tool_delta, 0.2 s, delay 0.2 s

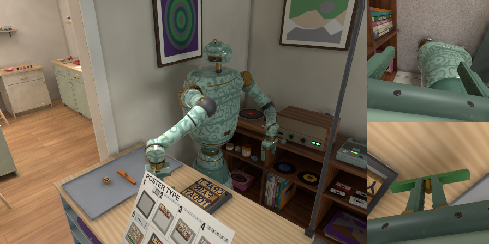R -142 774 951, 0 100 0, -99 0 -13, 13. L 524 948 1459, 0 100 0, -76 0 -65, 110. Base. Camera 1711, -2 42 91, 100 4 0

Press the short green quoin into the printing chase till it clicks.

R551404503500500576494 L500500500500500500500 B500500500
